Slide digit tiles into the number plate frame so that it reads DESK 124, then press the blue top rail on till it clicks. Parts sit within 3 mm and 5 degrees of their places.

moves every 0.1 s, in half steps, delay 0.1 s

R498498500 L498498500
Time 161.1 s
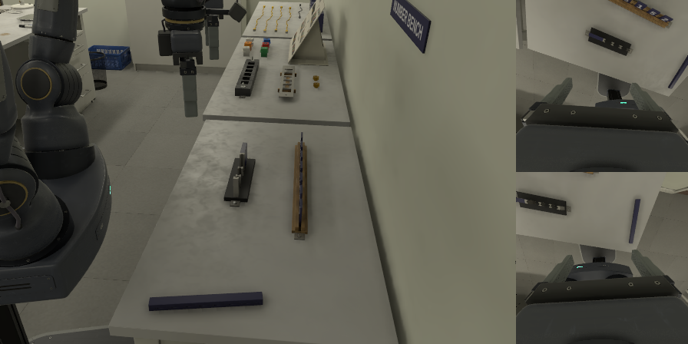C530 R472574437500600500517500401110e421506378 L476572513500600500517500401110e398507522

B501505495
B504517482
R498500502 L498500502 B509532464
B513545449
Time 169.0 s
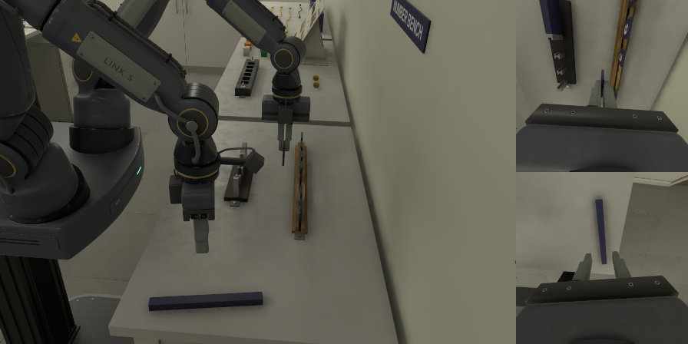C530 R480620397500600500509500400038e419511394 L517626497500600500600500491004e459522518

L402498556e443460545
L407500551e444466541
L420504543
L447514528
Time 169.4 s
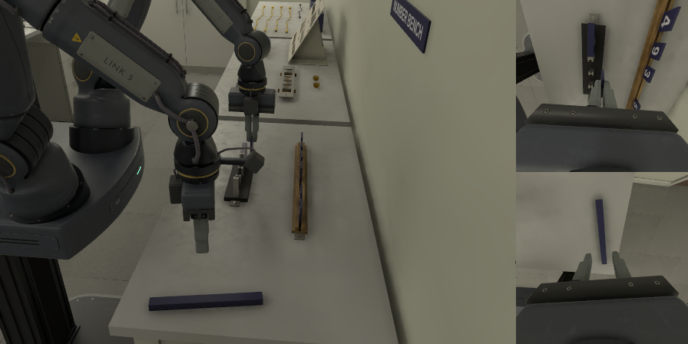C530 R480620397500600500509500400038e419511394 L497626508500600499600500491004e447513528

L476520515
L493516505
hold
hold
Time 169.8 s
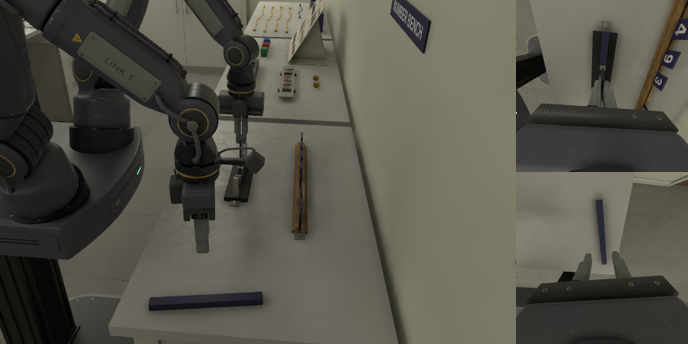C530 R480620397500600500509500400038e419511394 L493629510500600500600500491004e444512530

R496498500
hold
L498502500
L498506500
L498510500
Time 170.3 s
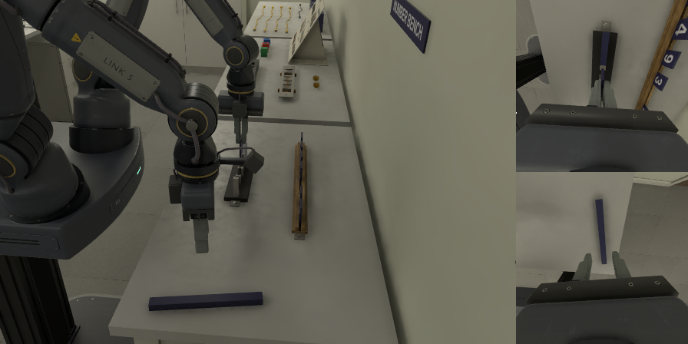C530 R480620397500600500509500400038e419511394 L493630510500600500600500491004e445512530

L500510500
L500508500
L498506500
L498504500
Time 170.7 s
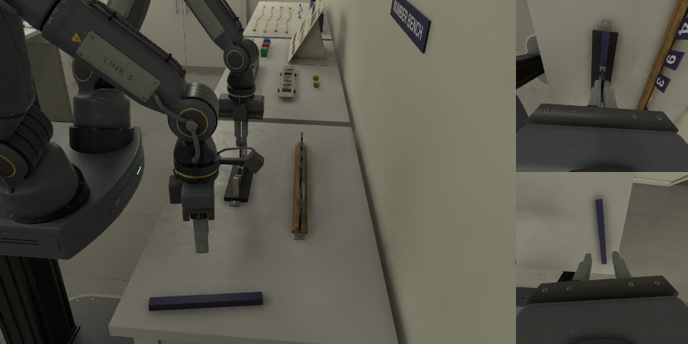C530 R480620397500600500509500400038e419511394 L493632510500600500600500491004e446513529

hold
hold
L498498500
L498500500
L498512500
